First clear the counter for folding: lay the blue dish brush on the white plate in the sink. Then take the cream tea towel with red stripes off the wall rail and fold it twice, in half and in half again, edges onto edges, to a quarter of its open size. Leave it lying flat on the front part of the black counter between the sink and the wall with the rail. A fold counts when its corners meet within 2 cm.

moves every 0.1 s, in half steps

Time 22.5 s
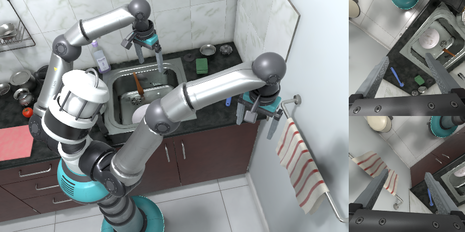C555 R541676358501600499418501558080e482647353 L463693443500600500417500556080e400654430

hold
hold
R501504496498502501500
R505510489492504500500
R509516482487506500500
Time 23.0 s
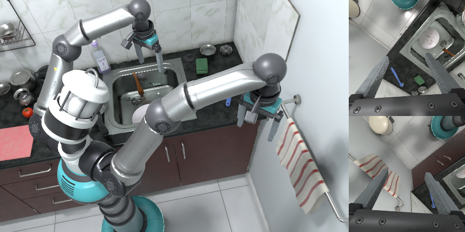C555 R542677357501600495420503559080e482647353 L463693443500600500417500556080e400654430

R511520476481508501500
R512524466475512501500
R512526460471512500500
R512526451466514501500
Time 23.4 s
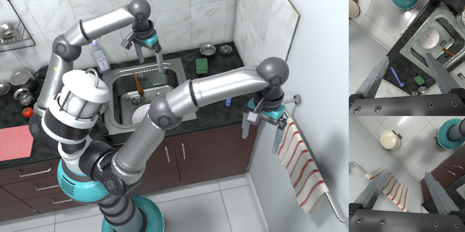C555 R545682349499597476425515564080e483649358 L463693443500600500417500556080e400654430

R511524443460516501500
R510520432454516501500
R505510426449516502500
R500498423446514501500
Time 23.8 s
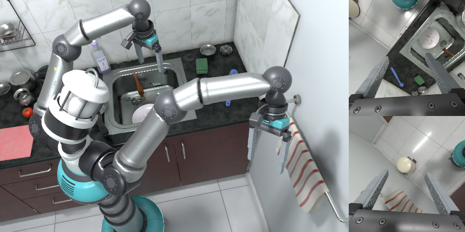C555 R546686334493582444433538564080e486654365 L463693443500600500417500556080e400654430

R496484422439514501500
R489468424434514504500
R485450431430514504500e513550556
R480432442427512506500e510556557
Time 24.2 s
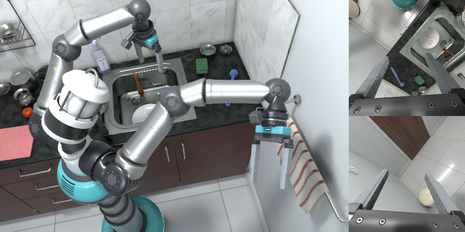C555 R544677317483544412438564544080e488663376 L463693443500600500417500556080e400654430

R475414457424510509500e507560554
R473398479423508513500e506564552
R472388504421508514500
R468380530418510516500
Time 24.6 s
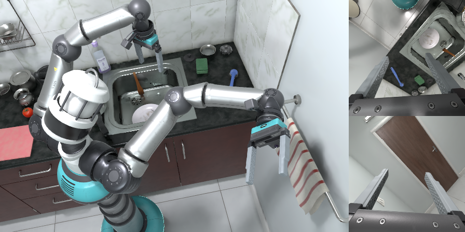C555 R537654315475486404433574507080e489677388 L463693443500600500417500556080e400654430

R465376554417514519500
R463380577418522524500e508586529
R459384596419536528500e519594514
R455394612418558530500e534598489
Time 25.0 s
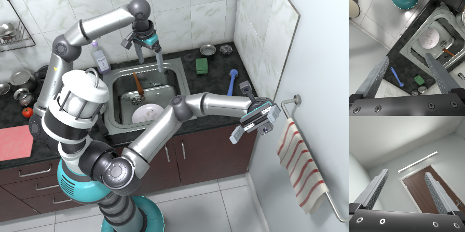C555 R528628333466429438418554483080e491695394 L463693443500600500417500556080e400654430

R453408624417584528500e554594459
R465434627422600519500
R484464627427604506500
R503494626432600497500e559554407
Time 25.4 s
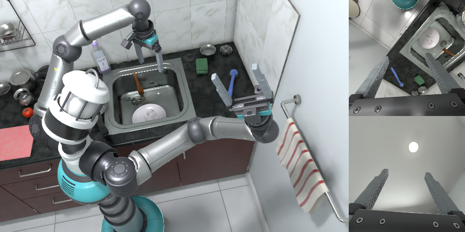C555 R522616361458410516413544522080e503712382 L463693443500600500417500556080e400654430

R517518628433598487500e550548400
R526538633433594478500e543534398
R525552635434586470500e533524403
R514560631440570464500e522514417
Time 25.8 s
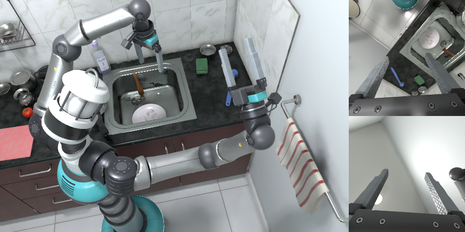C555 R527625391478440577448574542080e512720362 L463693443500600500417500556080e400654430

R502564621449552460500e516504432
R493568615458540458500e510504445
R489572609462532458500e507500454
R490578604464526458500e505496462
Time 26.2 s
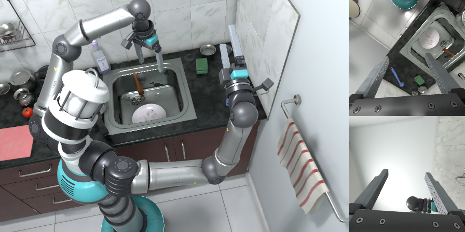C555 R525640417490473596486596525080e514721349 L463693443500600500417500556080e400654430

R498586598467526455500e504496466
R506592587472526452500e503498470
R510596578473524448500e502500473
R513598570475522445500e501498475
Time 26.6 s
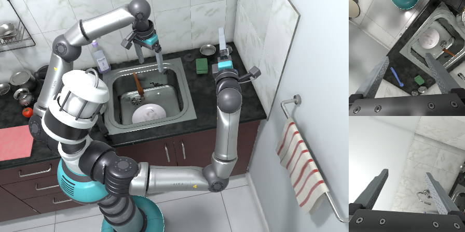C555 R526660437504496600527596503080e515721343 L463693443500600500417500556080e400654430

R514598560478518441500e500502473
R512594551478514441500e500500479
R508592542478512441500e500498479
R504590535480508442500e499502477
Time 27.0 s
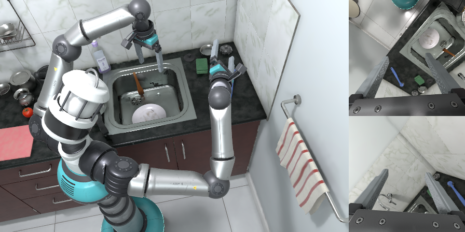C555 R528681448515507599566573484080e515721338 L463693443500600500417500556080e400654430

R498588527480502446500e498502479
R494584521481498451500e499500483
R491580516482496453500e499500483
R488574513485494458500e498502485
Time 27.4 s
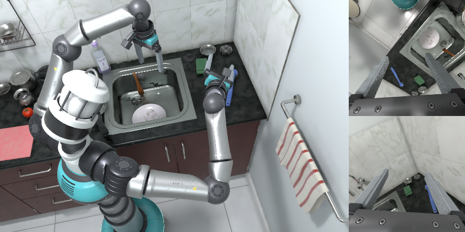C555 R526699453518514597588541478080e514721333 L463693443500600500417500556080e400654430

R487570509487494461500e498500485
R486564504487494465500e498500485
R487556500488492471500e498500485
R485550500488492476500e498500491
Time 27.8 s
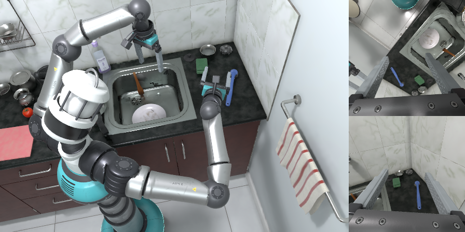C555 R523713454517518597597515480080e514722330 L463693443500600500417500556080e400654430

R485542500492494479500e498502491
R488534499494494484500e498500491
R492526498495494488500
R494518498496496493500
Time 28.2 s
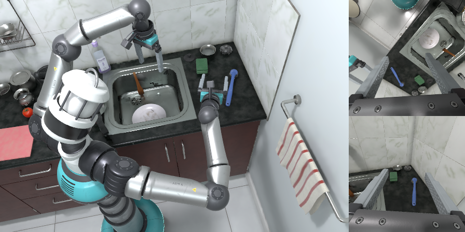C555 R521720453516520597599503484080e514722328 L463693443500600500417500556080e400654430

hold
hold
R500500500
R500504500 L500504500
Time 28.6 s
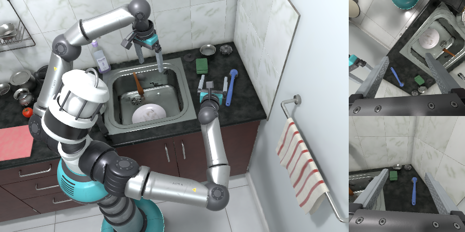C555 R521721453515520597599502484080e513722328 L463693443500600500417500556080e400654431

R500512500e500510500 L500512500e501512498
R500522500e502520501 L500522500e502526499
R500530500e500532500 L500530500e502534499
R500536500e500538500 L500538500e500538500
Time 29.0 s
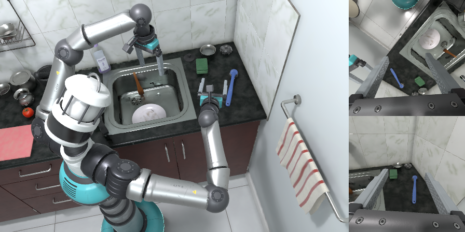C555 R521726453515520597599502484080e514726328 L463698443500600500417500556080e400658431

R500548500e500544500 L500546500e498542501
R500552500e498546499 L500552500e496544505
R502548501e500544500 L500550500e497542503
R500542500e500542500 L500542500e500542500
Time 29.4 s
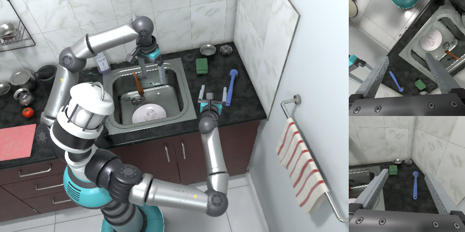C555 R521737453515520597599502484080e513736328 L463710443500600500417500556080e399668431

R500540500e500542500 L500538500e500542500
R500540500e500542500 L501540498e500540500
R500540500e500540500 L500540500e500540500
R500540500e500540500 L500540500e500540500
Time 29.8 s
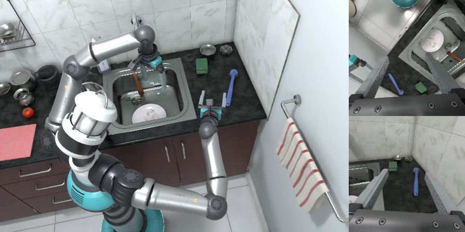C555 R521746453515520597599502484080e513745328 L463718443500600500417500556080e399677431

R500538500e500538500 L500538500e501540498
R500540500e500540500 L500540500e500540500
R500538500e500540500 L500538500e500540500
R500540500e500540500 L500540500e500540500
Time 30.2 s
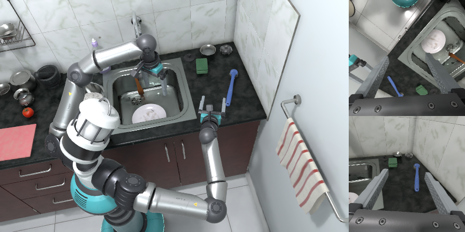C555 R521755453515520597599502484080e513754328 L463727443500600500417500556080e399686431

R500540500e500540500 L500540500e500540500
R500540500e500540500 L500540500e500540500
R500538500e500538500 L500538500e500540500
R500540500e500538500 L500540500e500540500
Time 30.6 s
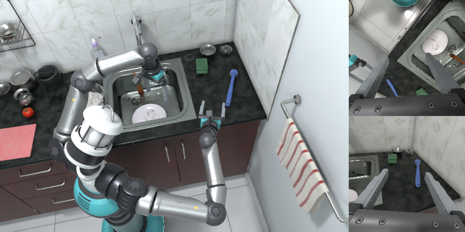C555 R521764453515520597599502484080e513763328 L463736443500600500417500556080e399695431

R500540500e500540500 L500540500e500540500
R500538500e500540500 L500540500e500540500
R500538500e500540500 L500538500e501540498
R500538500e500540500 L500536500e503540497
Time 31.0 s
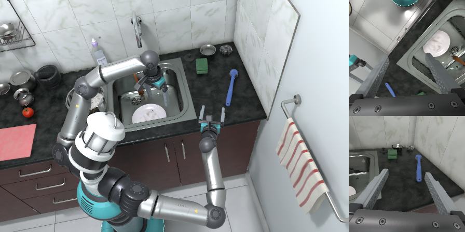C555 R521773453515520597599502484080e513772328 L463745443500600500417500556080e400704431

R500530500e502536501 L500530500e504540495
R500520500e502526501 L500522500e503530497
R500510500e500512500 L500510500e502514499
L500502500
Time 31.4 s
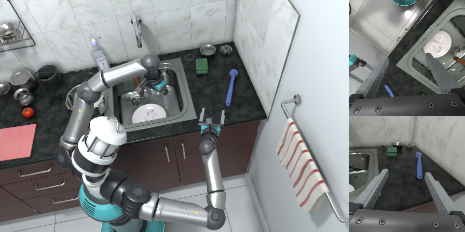C555 R521776453515520597599502484080e514777328 L463749443500600500417500556080e400710430

hold
hold
R502504501500500500462
R505508510498500499500
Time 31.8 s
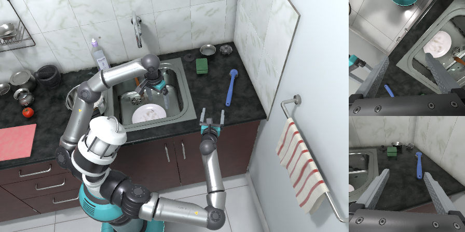C555 R521777454515520597599502484071e514777328 L463749443500600500417500556080e400710430

R512514522494502500500
R524524540491502502500
R534536556489502501500
R541544566487504502500
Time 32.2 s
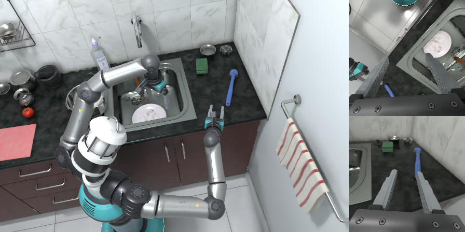C555 R527783464517527595598501482042e514779338 L463749443500600500417500556080e400710430

R544546571485504502500
R545548574485504502500
R546548572485506502500
R546546572485506502500
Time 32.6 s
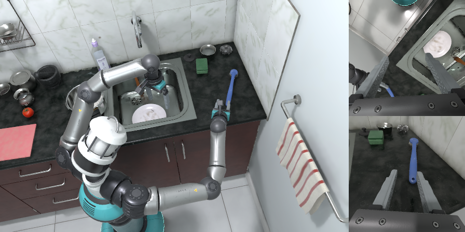C555 R537793480519539590598501479042e512780357 L463749443500600500417500556080e400710430

R544546569485504502500
R535544558487504502500
R527542543491504502500
R517536528
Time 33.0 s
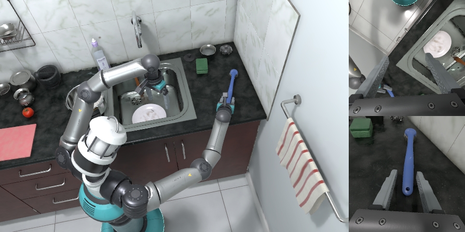C555 R543802492520547586597500477042e504778377 L463749443500600500417500556080e400710430

R510530515498502499500
R505522506
R503514503
hold
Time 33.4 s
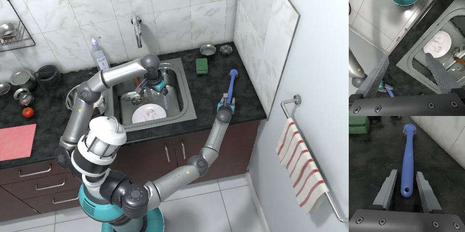C555 R544805494521546586597500476042e501779382 L463749443500600500417500556080e400710430

R500510500
hold
hold
R500506500498500501460
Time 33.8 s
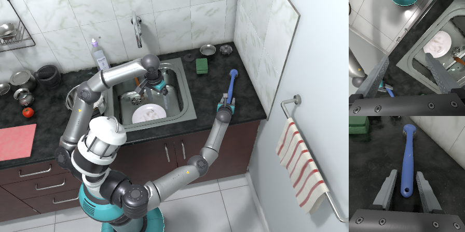C555 R544805494521546586597500476041e501779381 L463749443500600500417500556080e400710430

R500502500498500501460
R498502499498500501463
R498502501
R498502501500500500500
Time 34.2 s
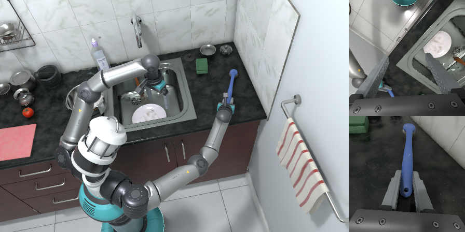C555 R544805494521547586597500476024e501779382 L463749443500600500417500556080e400710430

hold
hold
hold
R499494498
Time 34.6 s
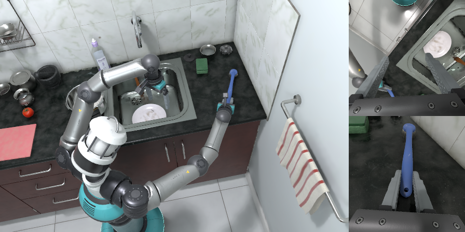C555 R544805494521547586597500476024e501779382 L463749443500600500417500556080e400710430

R493484494
R484470489502496501500
R474464482502490501500
R457470469500480500500
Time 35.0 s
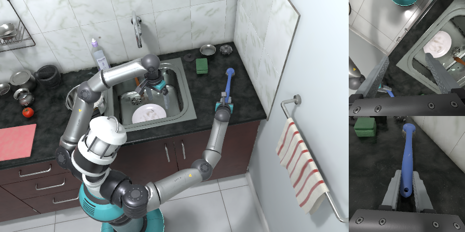C555 R540800490517547586598500481024e505778376 L463749443500600500417500556080e400710430

R440478457502470501500
R426488447502460501500
R417496440500452500500
R416498440499450502500
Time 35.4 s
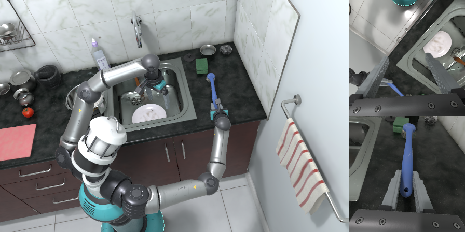C555 R524798478490548587599499512024e511780362 L463749443500600500417500556080e400710430

R419500441501454502500
R432510449502464501500e507510460
R447518459502472501500
R464526473501484502500
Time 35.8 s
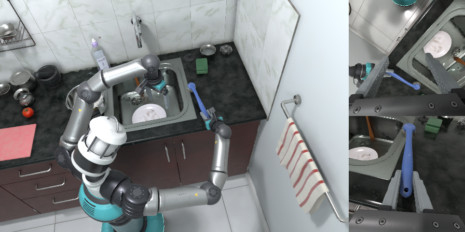C555 R510801467468547582593500536024e512783353 L463749443500600500417500556080e400710430

R479530486499494502500
R490522491500498500500
R495516494
hold
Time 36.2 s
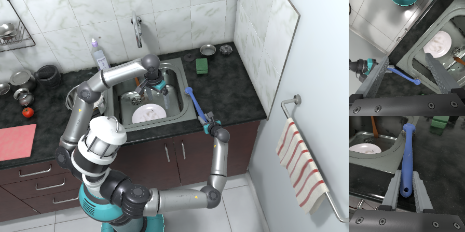C555 R508806466467547582593500538024e512786351 L463749443500600500417500556080e400710431

hold
hold
R500500500500500500512
hold
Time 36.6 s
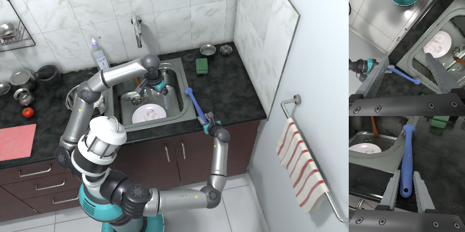C555 R508805466467548582593500537033e512786351 L463749443500600500417500556080e400710431

hold
hold
hold
hold
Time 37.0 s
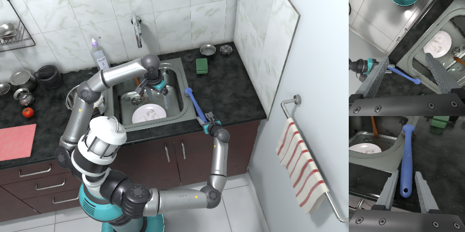C555 R508806466467547582593500538036e512786351 L463749443500600500417500556080e400710431

hold
hold
hold
hold
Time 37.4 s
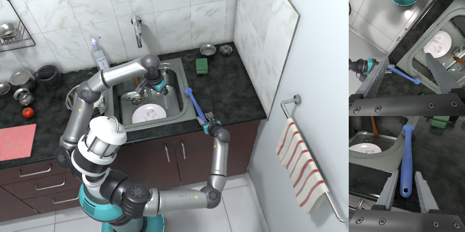C555 R508806466467547582593500538036e512786351 L463749443500600500417500556080e400710431

R500496500 L500496500
R500484500e500486500 L500484500e501486498
R500470500e501468498 L500470500e500468500
R500456500e501458498 L500458500e500458500
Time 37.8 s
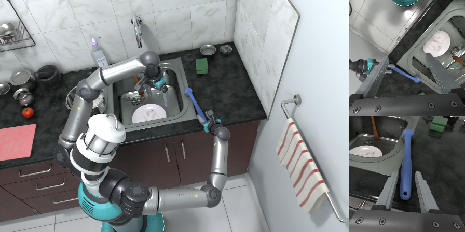C555 R508801466467547582593500537036e512782351 L463744443500600500417500556080e400707430

R500450500e500454500 L500450500e505458497
R498452499e500456500 L500450500e505460497
R498458499e500460500 L500458500e502460499
R500462500e500462500 L500464500e500460500
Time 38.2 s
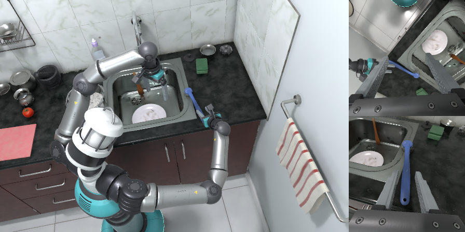C555 R508790466467548582593500537036e512773351 L463733443500600500417500556080e401697430

R502460501e500460500 L500460500e500460500
R500462500e500460500 L500460500e500460500
R500462500e500462500 L500462500e499460502
R500460500e500460500 L500462500e500460500
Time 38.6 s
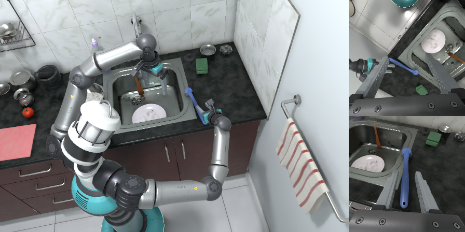C555 R508781466467547582593500537036e512764351 L463724443500600500417500556080e401688430

R500462500e500460500 L500462500e500460500
R500470500e498464499 L500470500e497460503
R500486500e498478499 L500484500e494472505
L500496500
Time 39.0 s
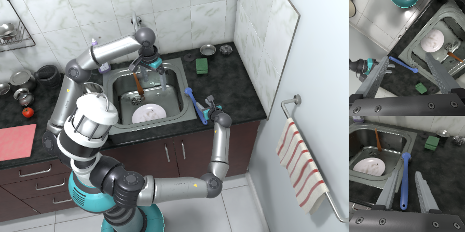C555 R508776466467548582593500538036e512756351 L463719443500600500417500556080e400680430

hold
hold
hold
R501496498 L502500501500502500460
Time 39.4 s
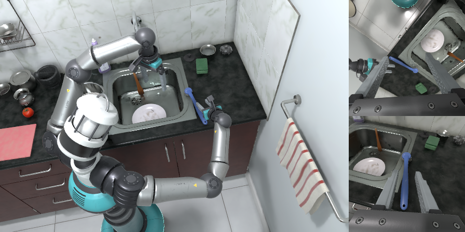C555 R508776466467548582593500538036e512756351 L463719443500600500417500556079e400681430

R507488490497502497500 L505508506502510501500
R515476477492504491500 L511518514506518500500
R525460457485508487500 L519534527510534501500
R532444441480510484500 L527548537514548502500
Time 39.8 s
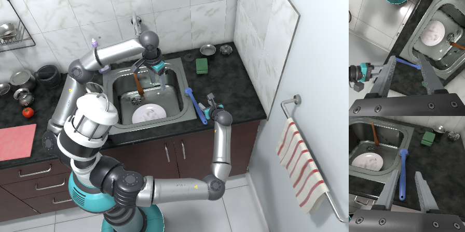C555 R512769459475556579594496533036e514751347 L466725447500600506430496572043e402683432

R542432427475512478500 L533558543516560501500
R545426419471514477500 L536562546518566501500e511522518
R545422417471514477500 L538564547518566501500e511524518
R547424418472514475500 L540566547521566500500e508528521
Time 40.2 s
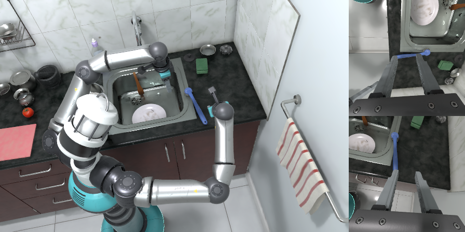C555 R522753441495574567596484525036e516738339 L474739457505598518473484595040e405688436

R553428420472514475500 L540566549521566500500e505532524
R557428421471514477500 L538566547518566501500e505534526
R567434422471514477500 L541570545518566501500e504538528
R577440423472514475500 L541574545518566501500e504542528
